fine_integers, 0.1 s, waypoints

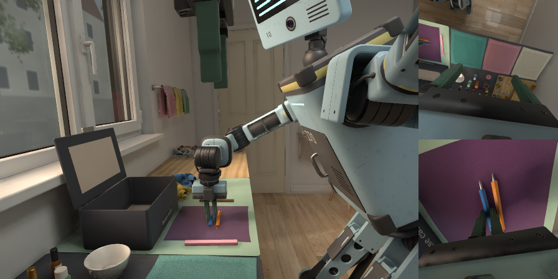R 445 -1 14, 0 -1 -100, -100 -1 0, 11. L 361 474 424, 0 0 -100, 0 100 0, 110. Base. Camera 332 792 389, 13 -98 -14, -99 -13 -5
44526,-63,1400,22307,-22075,99,1088,36103,47386,42412,-4,31411,-2,11000,0,0,0

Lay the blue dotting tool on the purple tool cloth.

44559,-29,1458,22255,-22216,71,2088,36102,47378,42410,-4,31413,-2,11000,34,-34,2
